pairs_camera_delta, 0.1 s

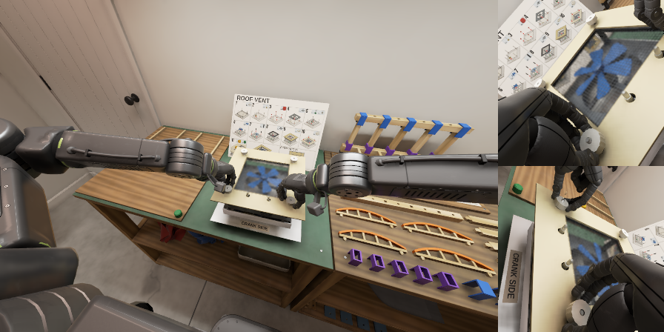R 115 102 478, 0 73 68, -64 -52 56, 28, tips 11 19 103, 20 60 104, 5 60 105, -8 34 54, -18 33 49. L -70 66 513, -1 74 67, -51 58 -64, 11, tips 13 -25 104, 20 -54 106, 4 -44 104, -9 -35 47, -18 -35 43. Base. Camera 543, 0 -74 -68

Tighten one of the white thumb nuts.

R: position x=+2 y=+10 z=+9 rotation rx=-0.1 ry=+0.0 rz=+0.0 grip=+1 thumb thumb_x=+1 thumb_y=-1 thumb_z=+1 index index_x=+0 index_y=+1 index_z=+1 middle middle_x=+0 middle_y=+0 middle_z=+0 ring ring_x=+0 ring_y=+0 ring_z=-1 little little_x=+0 little_y=+0 little_z=-1 | L: position x=+3 y=+0 z=+1 rotation rx=-0.2 ry=+0.2 rz=+0.2 grip=-11 thumb thumb_x=+6 thumb_y=-44 thumb_z=-29 index index_x=-5 index_y=+29 index_z=-15 middle middle_x=-1 middle_y=+16 middle_z=-11 ring ring_x=+0 ring_y=+0 ring_z=+0 little little_x=+1 little_y=+0 little_z=+1 | base forward=+0 left=+0 turn_left=+0.0
